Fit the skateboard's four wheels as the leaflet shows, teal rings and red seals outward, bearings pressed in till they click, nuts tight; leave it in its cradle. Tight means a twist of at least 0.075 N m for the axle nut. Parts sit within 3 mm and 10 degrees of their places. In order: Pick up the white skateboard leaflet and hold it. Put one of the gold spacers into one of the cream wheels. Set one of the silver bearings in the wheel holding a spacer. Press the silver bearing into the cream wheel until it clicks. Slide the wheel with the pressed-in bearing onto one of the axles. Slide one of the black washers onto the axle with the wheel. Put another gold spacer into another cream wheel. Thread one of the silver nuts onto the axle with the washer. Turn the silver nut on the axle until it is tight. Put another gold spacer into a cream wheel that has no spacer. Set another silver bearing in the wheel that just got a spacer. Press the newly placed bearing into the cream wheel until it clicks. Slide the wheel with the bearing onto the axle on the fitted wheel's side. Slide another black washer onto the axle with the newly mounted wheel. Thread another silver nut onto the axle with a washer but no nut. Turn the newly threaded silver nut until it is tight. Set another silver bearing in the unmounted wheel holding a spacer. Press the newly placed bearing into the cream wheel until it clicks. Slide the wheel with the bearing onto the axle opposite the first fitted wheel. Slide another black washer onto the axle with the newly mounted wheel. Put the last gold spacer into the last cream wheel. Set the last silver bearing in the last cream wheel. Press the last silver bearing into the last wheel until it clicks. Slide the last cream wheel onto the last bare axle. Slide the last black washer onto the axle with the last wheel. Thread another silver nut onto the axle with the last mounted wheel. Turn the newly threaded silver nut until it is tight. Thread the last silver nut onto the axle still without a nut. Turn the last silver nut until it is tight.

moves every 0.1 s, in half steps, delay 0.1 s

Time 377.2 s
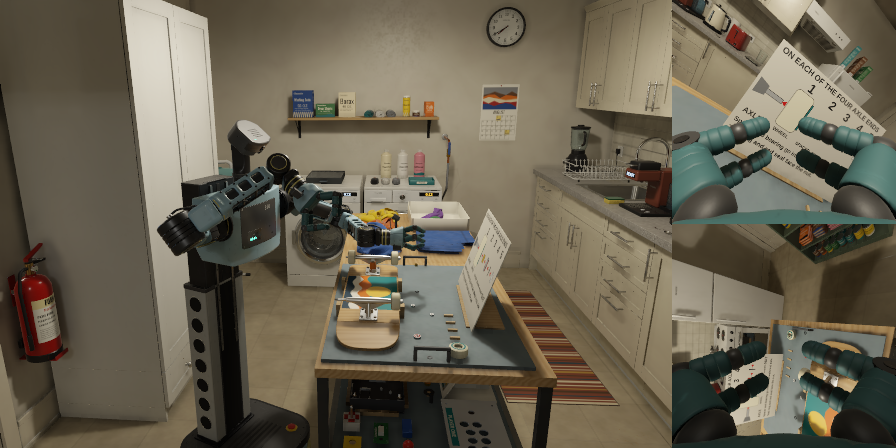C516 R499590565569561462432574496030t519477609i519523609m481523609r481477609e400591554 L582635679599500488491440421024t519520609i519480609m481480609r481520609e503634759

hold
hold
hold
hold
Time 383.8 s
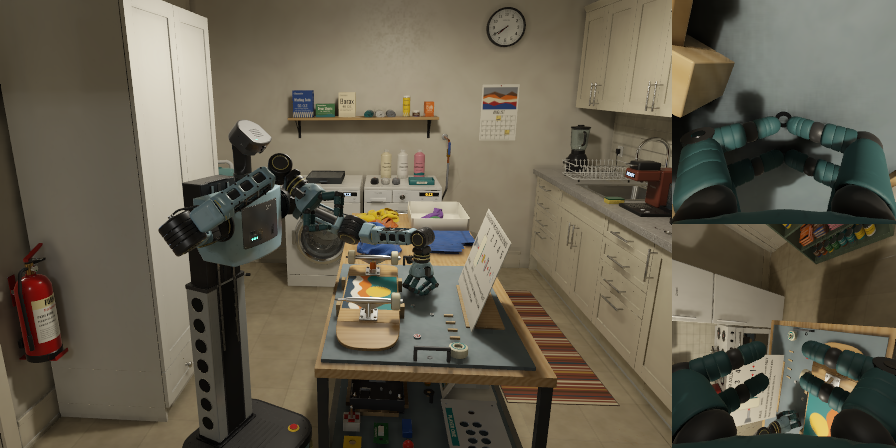C516 R498590564569561462433574496030t519477609i519523609m481523609r481477609e400591553 L574686669500600500591500541005t519510610i519489610m481493609r481508609e513636715

Lt500496498i500504497m500502497r500498497
hold
hold
hold
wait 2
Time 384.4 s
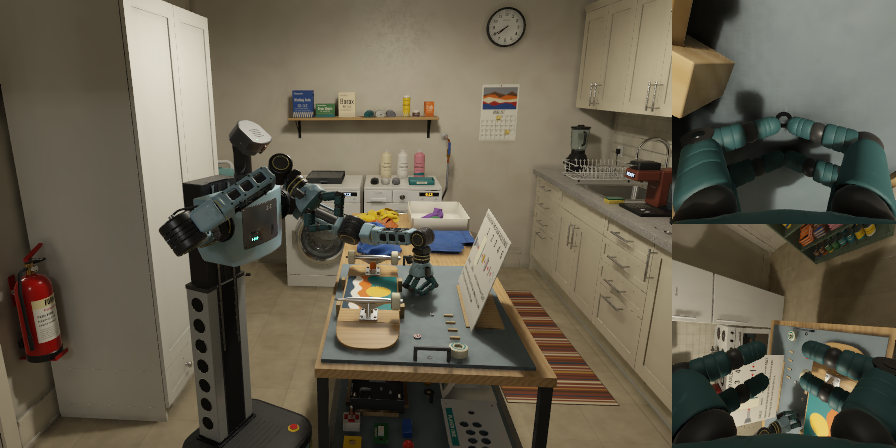C516 R499590564569561462433574496030t519477609i519523609m481523609r481477609e400591553 L574686669500600500591500541005t519510609i519489609m481494607r481507607e513637716

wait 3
L499498502
L499494502
L497490500
L497484500
L496480502
L498476503
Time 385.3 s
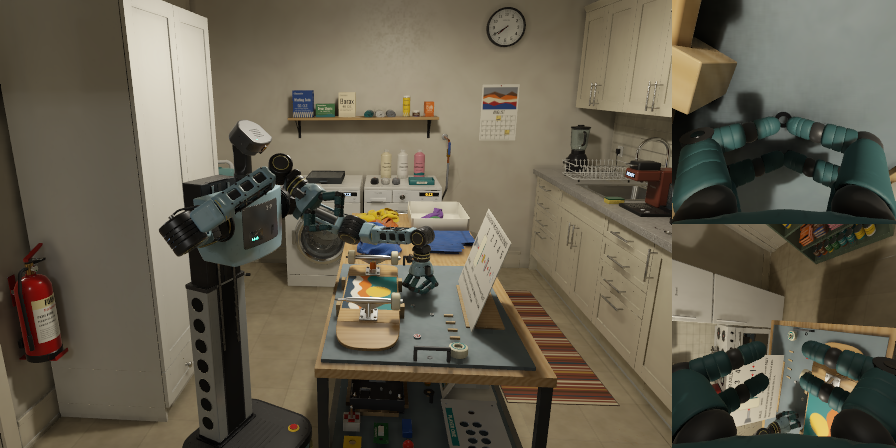C516 R499590564569561462433574496030t519477609i519523609m481523609r481477609e400591553 L574685669500600500591500541005t519510609i519489609m481494607r481507607e513636716

L498470503501502496500
L496466502503504492500
L495468504507508487500
L494470505509510484500
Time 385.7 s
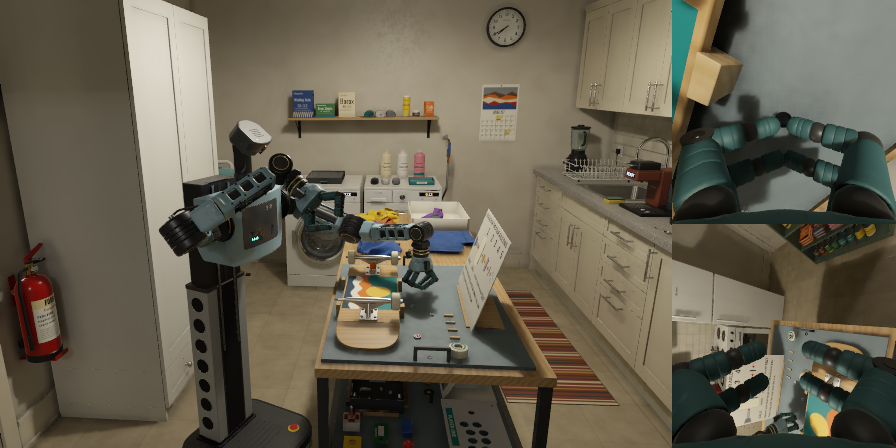C516 R499590564569561462433574496030t519477609i519523609m481523609r481477609e400591553 L574680669504600501592496539005t519510609i519489609m481494607r481507607e514636718

L491470506512514477500
L491468506514518473500
L490464507516520467500
L487460508519522464500
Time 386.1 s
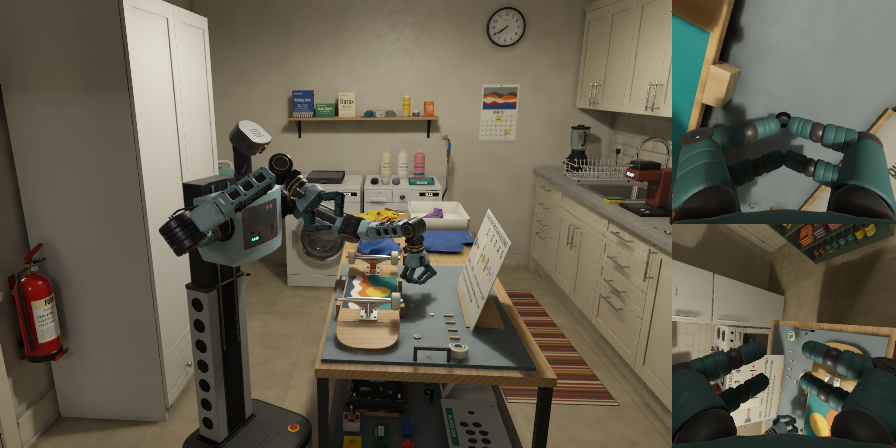C516 R499590564569561462433574496030t519477609i519523609m481523609r481477609e400591553 L573675670516598507593483531005t519510609i519489609m481494607r481507607e513637721

L487460508520524462500
L487458508520524462500
L489458509520524462500
L487458508520524462500
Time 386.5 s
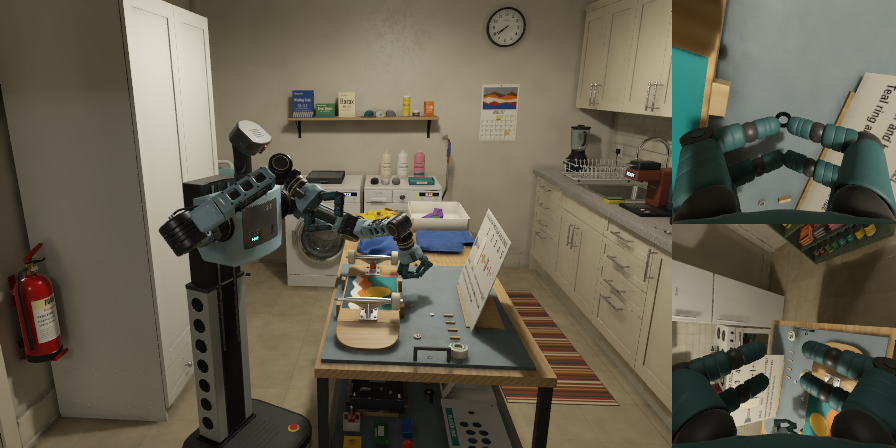C516 R499590564569561462433574496030t519477609i519523609m481523609r481477609e400591553 L572668671541590514589457514005t519510609i519489609m481494607r481507607e513638728

L489458509521524461500
L489458509521524461500
L489458509521524461500
L487460511519524460500
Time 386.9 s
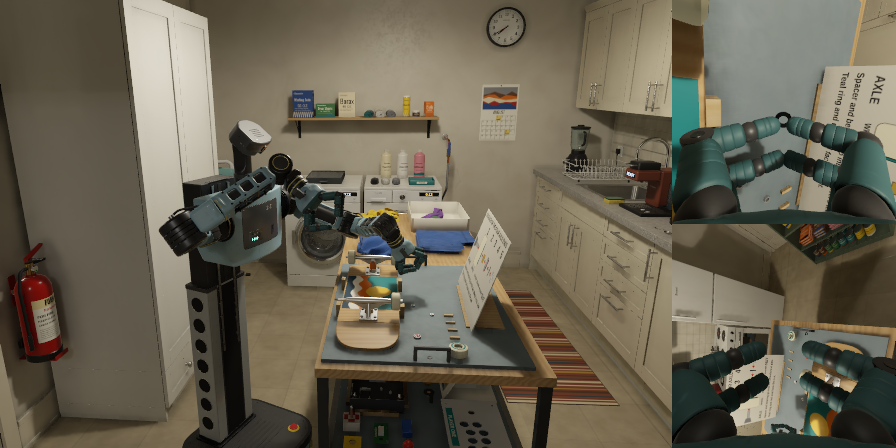C516 R499590564569561462433574496030t519477609i519523609m481523609r481477609e400591553 L571661673562577516578438496005t519510609i519489609m481494607r481507607e513637734

L487460511519524460500
L489460512519524460500
L490458510521524461500
L490458510521522461500
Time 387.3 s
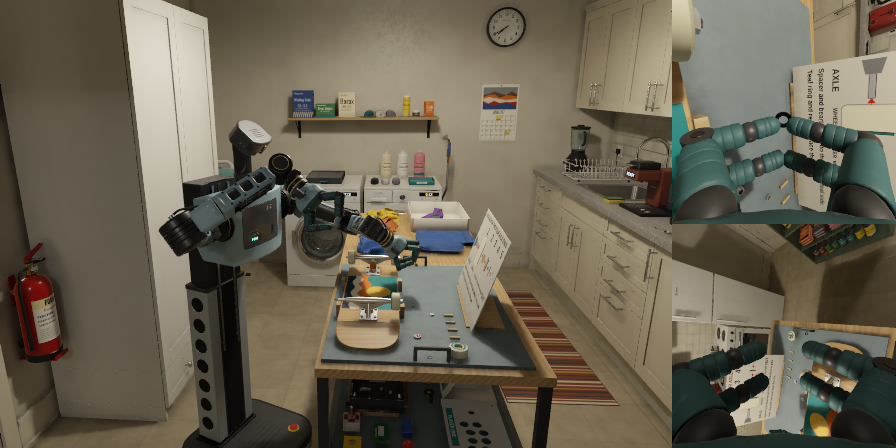C516 R499590564569561462433574496030t519477609i519523609m481523609r481477609e400591553 L570654674580559514560423479005t519510609i519489609m481494607r481507607e512635741

L489460509521522461500
L489460509519524460500
L489460512521524461500
L492460511518524461500
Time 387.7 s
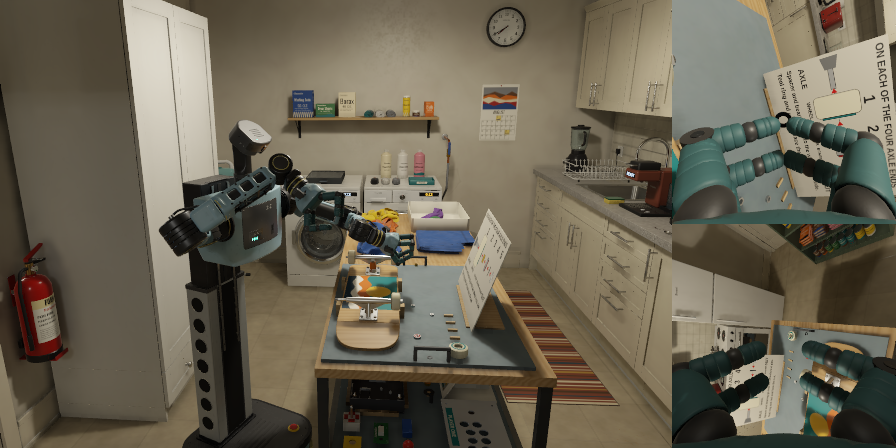C516 R499590564569561462433574496030t519477609i519523609m481523609r481477609e400591553 L568647676592538508538415463005t519510609i519489609m481494607r481507607e511633747

L492460511520524462500
L492462511518522461500
L490464510519522464500
L491466509516520467500
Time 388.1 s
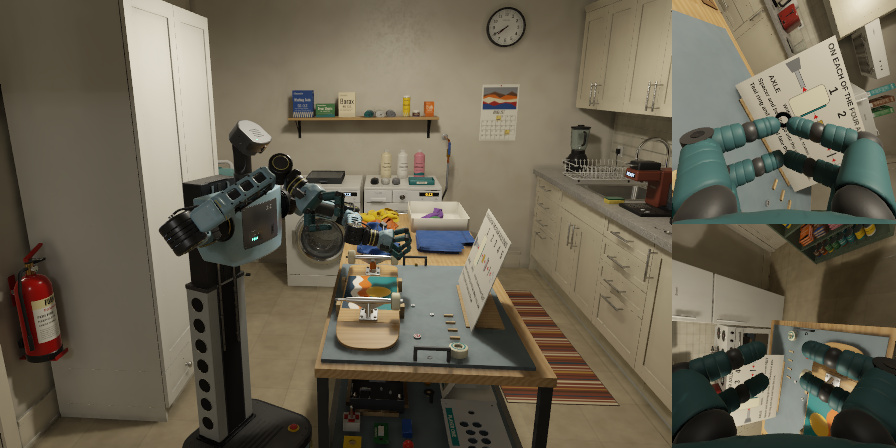C516 R499590564569561462433574496030t519477609i519523609m481523609r481477609e400591553 L568640677599517498514414451005t519510609i519489609m481494607r481507607e509630754

L493472507513516472500
L495476506511514478500
L495482506508510481500
L496486505508508486500
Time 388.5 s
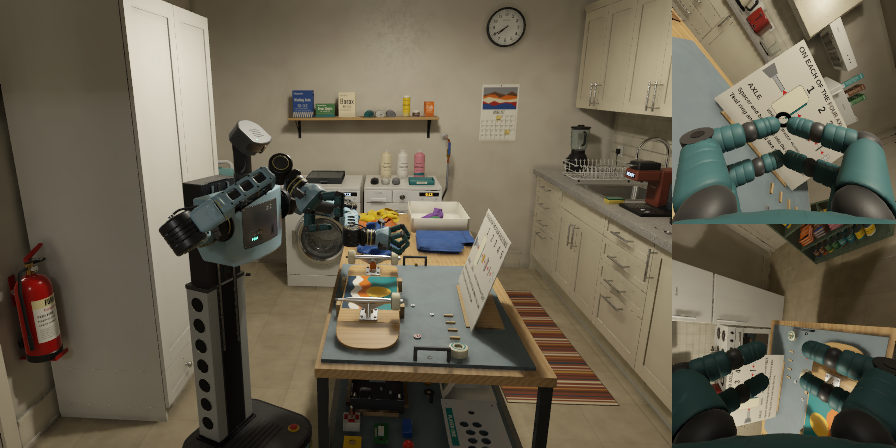C516 R499590565569561462433574496030t519477609i519523609m481523609r481477609e400591553 L567636678599505491499417445005t519510609i519489609m481494607r481507607e507628758

hold
L496496502
hold
hold
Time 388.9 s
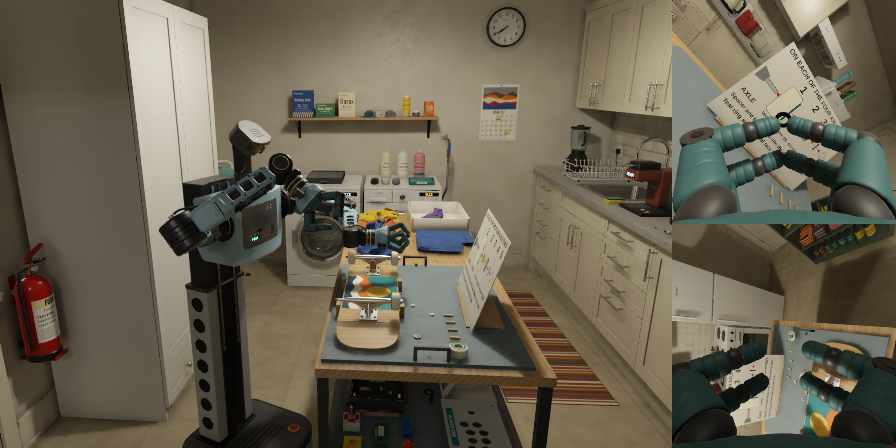C516 R499590564569561462433574496030t519477609i519523609m481523609r481477609e400591553 L567634678599500489494418443005t519510609i519489609m481494607r481507607e506627760

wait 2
B494499500
B484496501
B473494501
B462491501
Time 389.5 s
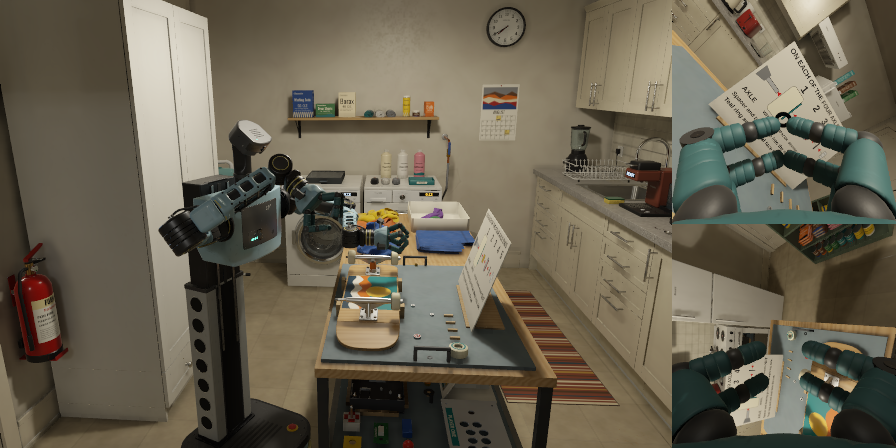C516 R498590565569562462432573496030t519477609i519523609m481523609r481477609e398591554 L565635679599501489494418443005t519510609i519489609m481494607r481507607e503627761

B452489501
B444487502
B438486502
B434485502
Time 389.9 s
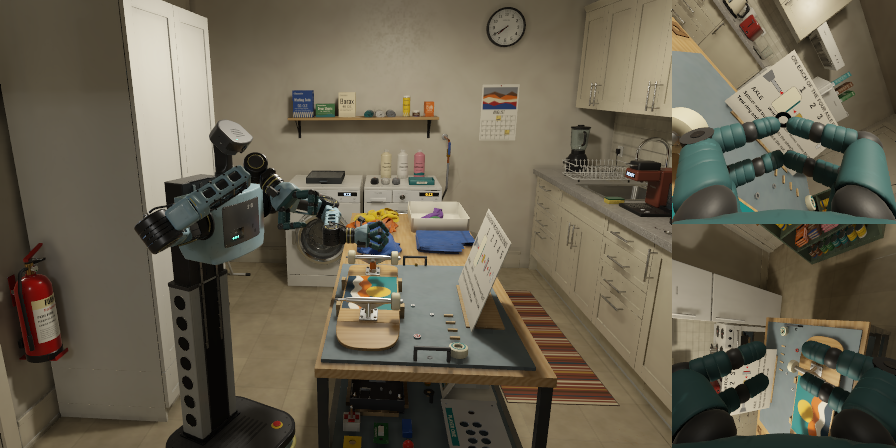C516 R478590571569561462433574496030t519477609i519523609m481523609r481477609e380591559 L546634685599500489494418443005t519510609i519489609m481494607r481507607e485627767

B432484502
B432484502
B433485502
B438486502
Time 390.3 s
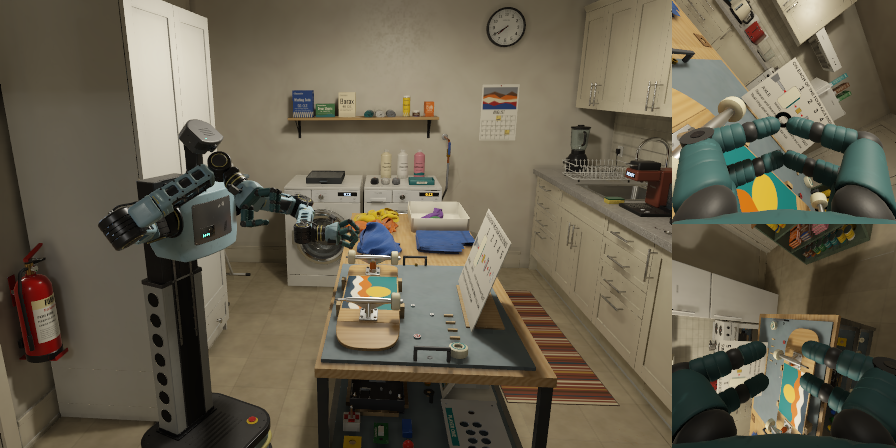C516 R452590579570561462433574495030t519477609i519523609m481523609r481477609e354591567 L518634693599500490494418443005t519510609i519489609m481494607r481507607e457627775

B444487502
B452489502
B461491502
B472494501
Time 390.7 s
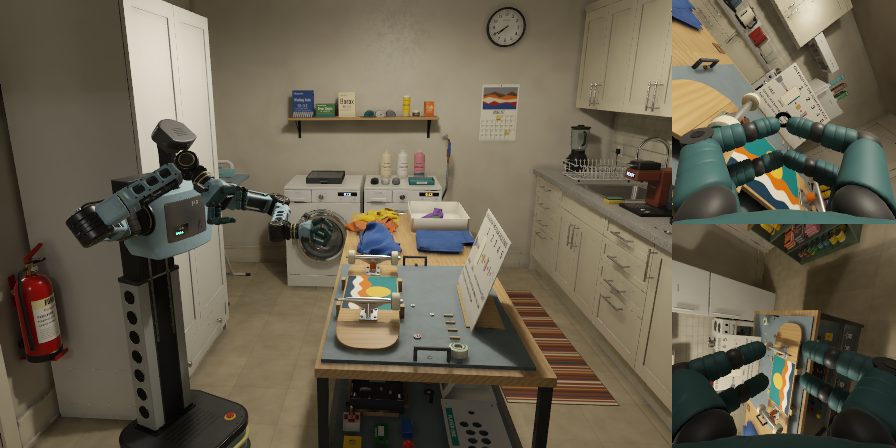C516 R429590586570561463433574495030t519477609i519523609m481523609r481477609e331591573 L495634701600500490494418443005t519510609i519489609m481494607r481507607e433627782

B483496500
hold
hold
hold
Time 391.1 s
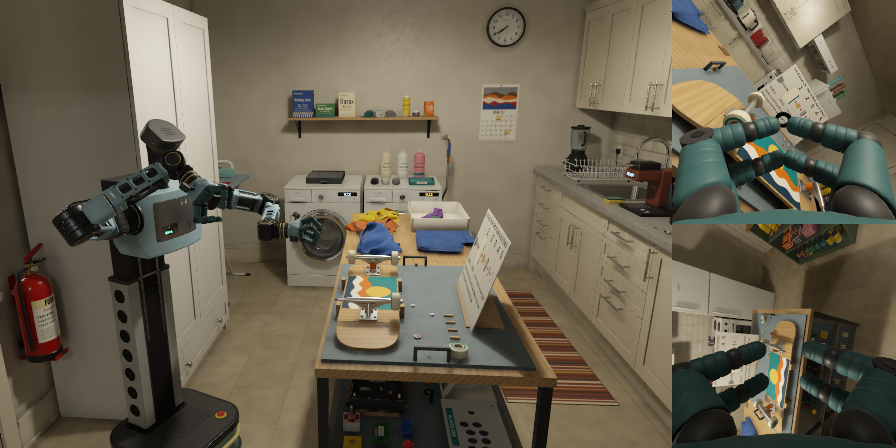C516 R421590588570561463433574495030t519477609i519523609m481523609r481477609e323591575 L487634703600500490494418443005t519510609i519489609m481494607r481507607e425627784

hold
hold
hold
hold
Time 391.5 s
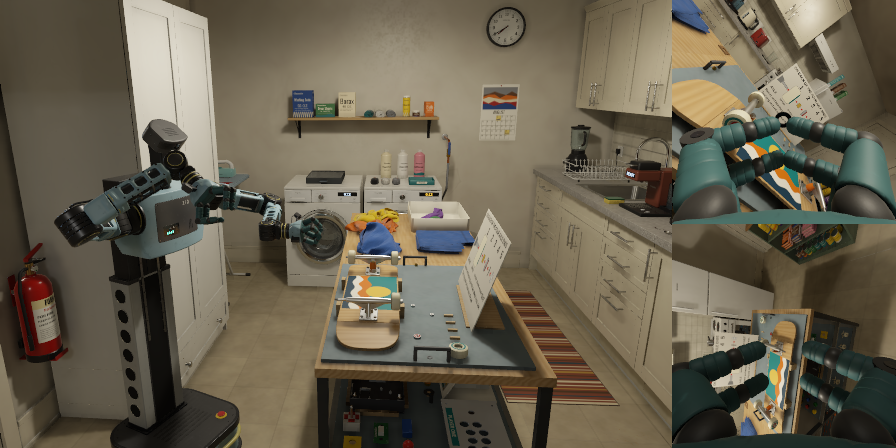C516 R422590588570561463433574495030t519477609i519523609m481523609r481477609e323591575 L487635703600500490495418442005t519510609i519489609m481494607r481507607e425627784

hold
L506512499
L512524501503500500500
L519542501506500499500
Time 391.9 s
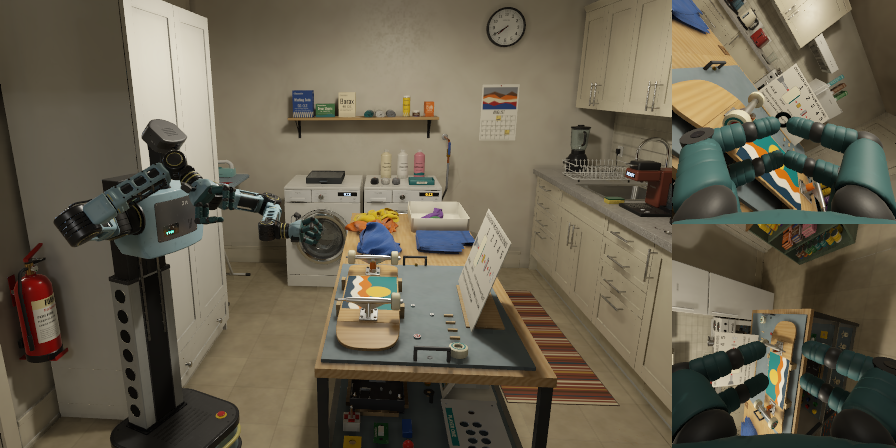C516 R422590588570561463433574495030t519477609i519523609m481523609r481477609e323591575 L488635703600500490495418443005t519510609i519489609m481494607r481507607e425627784

L526556502508500499500
L534570500508500499500
L540580496510500500500
L541584498510502500500
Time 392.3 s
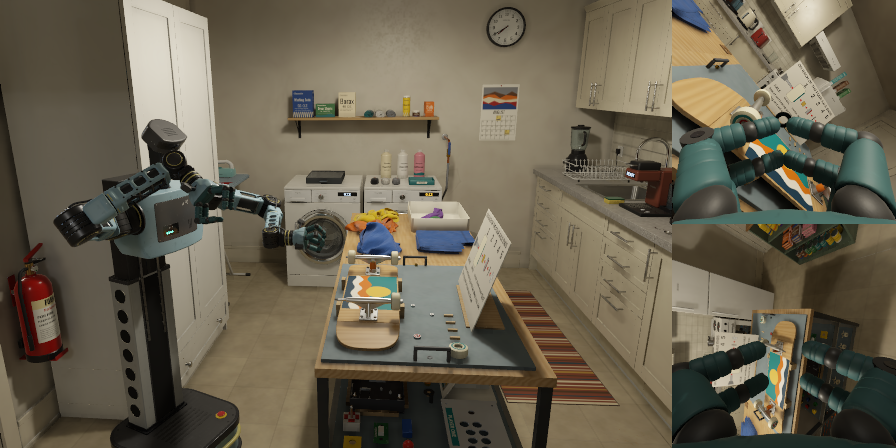C516 R421590588570561463433574495030t519477609i519523609m481523609r481477609e323591575 L493645703600500491494421439005t519510609i519489609m481494607r481507607e425631782

L541582498511502498500
L537574500510502500500
L530564499510500500500
L523550499
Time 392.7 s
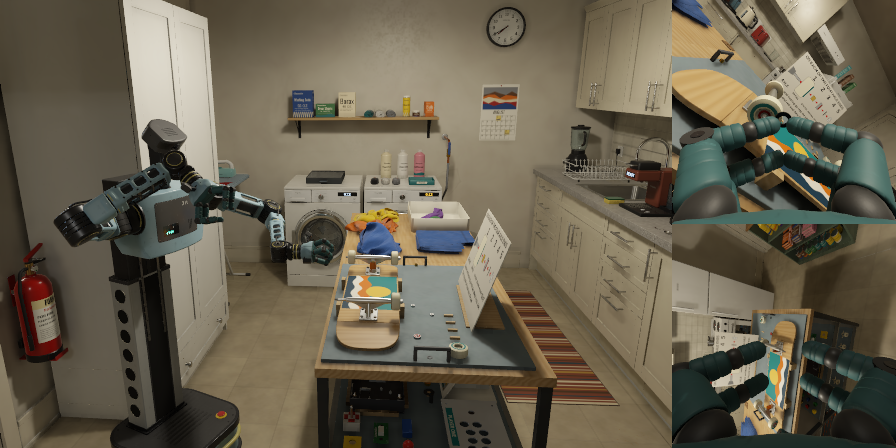C516 R421590588570561463433574495030t519477609i519523609m481523609r481477609e323591575 L499657702600499490493424435005t519510609i519489609m481494607r481507607e426634779

L517538500504500501500
L510522500
hold
hold
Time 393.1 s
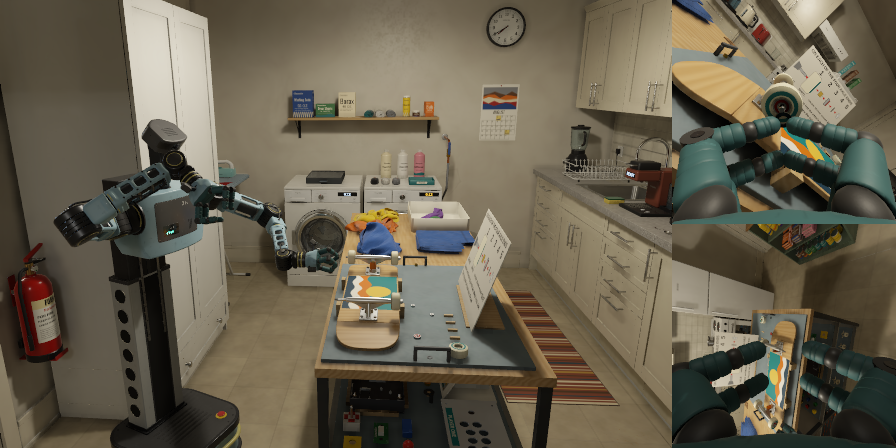C516 R421590588570561463433574495030t519477609i519523609m481523609r481477609e323591575 L503664702599500490493426433005t519510609i519489609m481494607r481507607e426637776

hold
hold
L504498501
L509496501503500500500
L514496501
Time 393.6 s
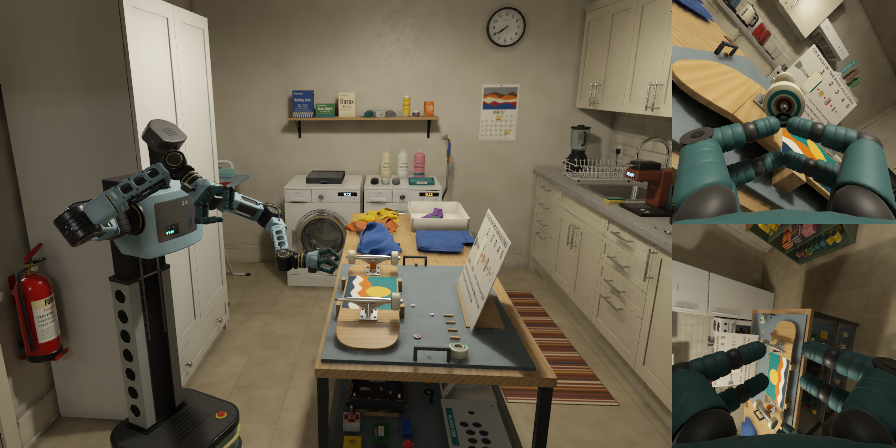C516 R421590588570561463433574495030t519477609i519523609m481523609r481477609e323591575 L503664702599500490493427432005t519510609i519489609m481494607r481507607e426637776

L516498499
L516498499
L513498499
L510498500
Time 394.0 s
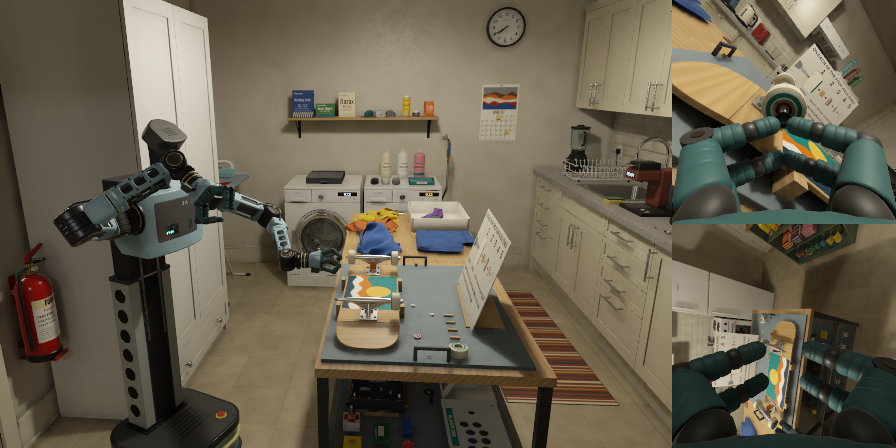C516 R421590588570561463433574495030t519477609i519523609m481523609r481477609e323591575 L506664702599500490493427432005t519510609i519489609m481494607r481507607e426637775

L507498500
L504498501
hold
hold
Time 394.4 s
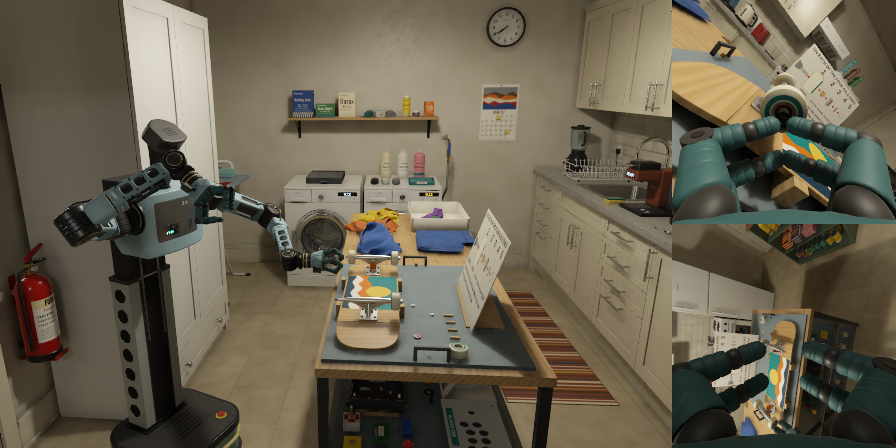C516 R421590588570561463433574495030t519477609i519523609m481523609r481477609e323591575 L508664702599500490493427432005t519510609i519489609m481494607r481507607e427637774

hold
L500498500498500499500
L503498500
L504498498
L506498499
L504498501
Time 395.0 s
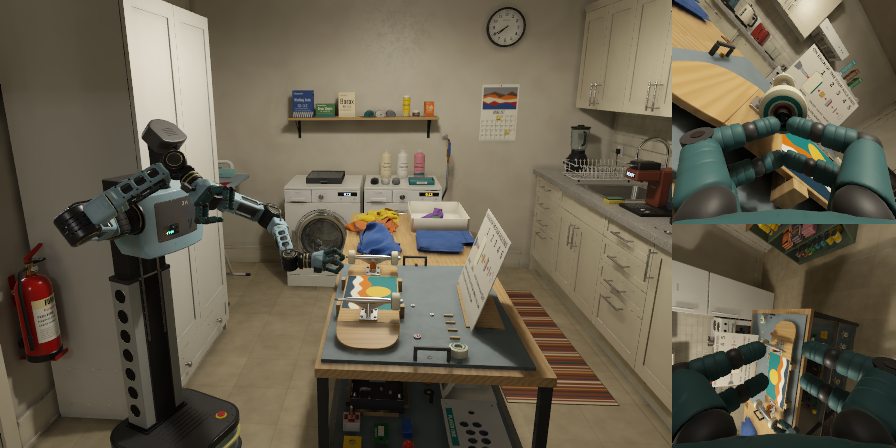C516 R421590588570561463433574495030t519477609i519523609m481523609r481477609e323591575 L508664701599500490493427432005t519510609i519489609m481494607r481507607e427637774

L504498501
L504498501
L504498501
L506500499
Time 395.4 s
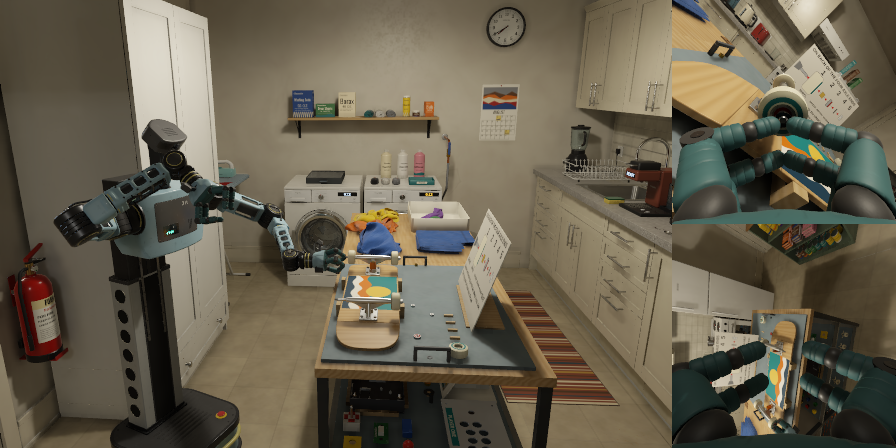C516 R421590588570561463433574495030t519477609i519523609m481523609r481477609e323591575 L509664701599500490493427432005t519510609i519489609m481494607r481507607e427637773

L506498499
L507498500
L509498501
L507498500
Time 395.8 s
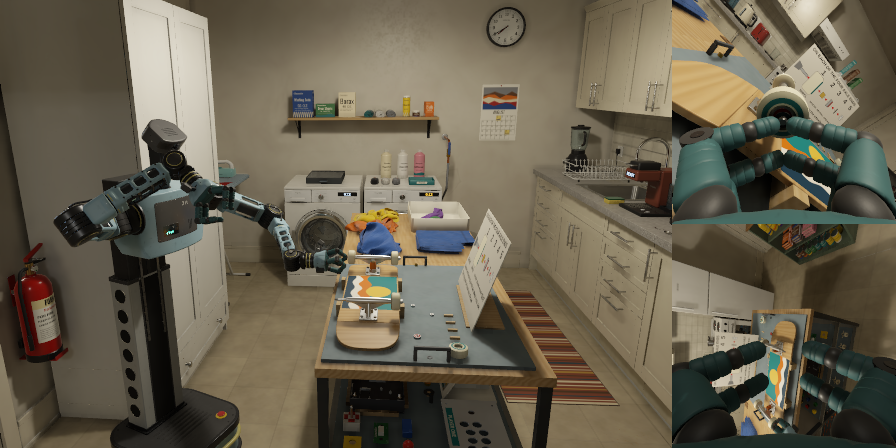C516 R422590588570561463433574495030t519477609i519523609m481523609r481477609e323591575 L511664701599500490493427432005t519509609i519489609m481494607r481507607e427637773

hold
hold
hold
Lt500498499m500501499r500499499
L499498502t500499500i500501499m500501500r500499500
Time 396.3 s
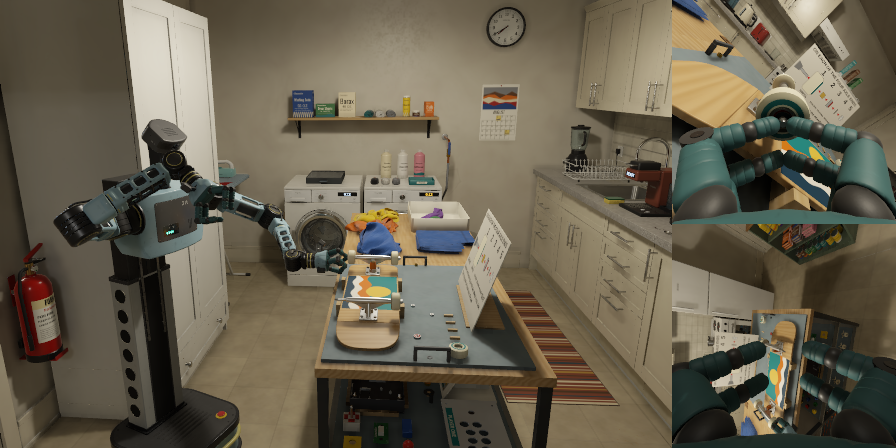C516 R421590588570561463433574495030t519477609i519523609m481523609r481477609e323591575 L511664701599500490493427432005t519509609i519489609m481494607r481507607e428637772

Lt500501500i500499500m500499500r500501500
Lt500503500i500496500m500497500r500503500
Lt500506500i500494500m500494500r500506500
Lt500510500i500489500m500489501r500511501
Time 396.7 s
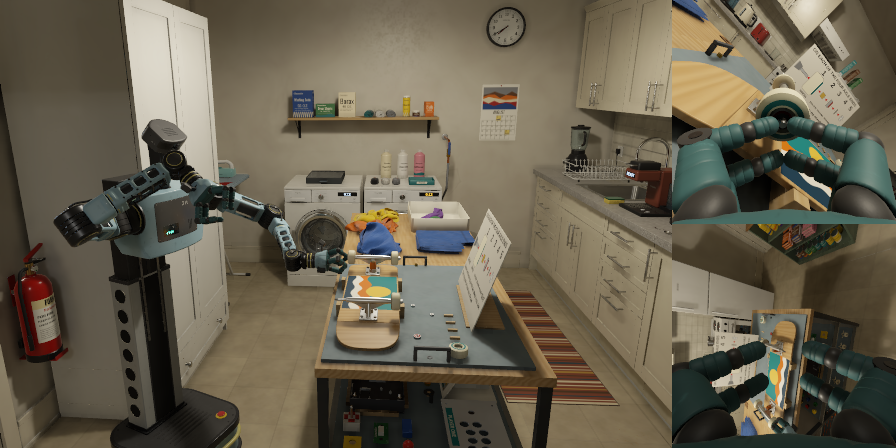C516 R421590588570561463433574495030t519477609i519523609m481523609r481477609e323591575 L511664701599500490493427432010t519512609i519486609m481491608r481509608e428637772

Li500494500m500489501r500510501
Lm500492501r500508501
hold
hold
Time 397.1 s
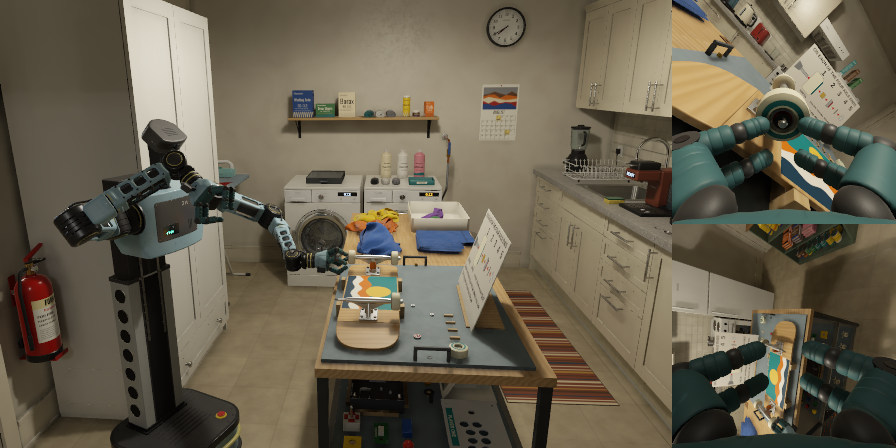C516 R421590588570561463433574495030t519477609i519523609m481523609r481477609e323591575 L511664701599500490493427432024t519520609i519480609m481481609r481519609e428637772

hold
hold
L494498501497500500500
L476498502
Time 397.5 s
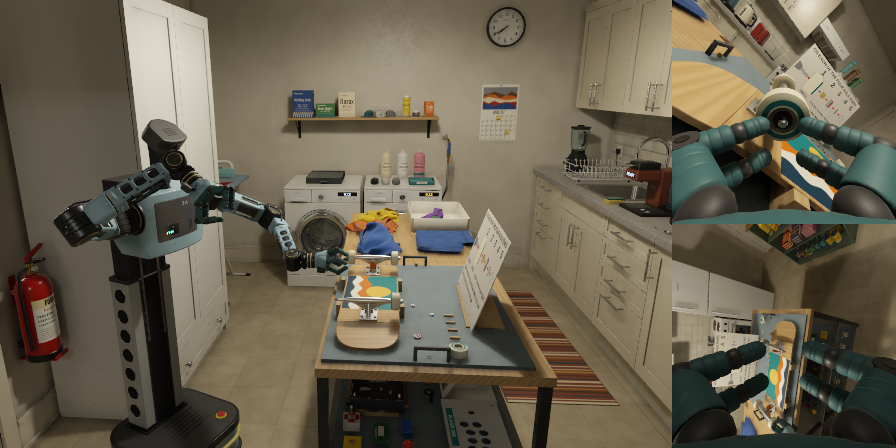C516 R421590588570561463433574495030t519477609i519523609m481523609r481477609e323591575 L511664701599500490493427432024t519520609i519480609m481480609r481520609e428637773

L458498507490498503500
L455492514470496511500
L464486523446492520500e491488526
L476480527426488528500
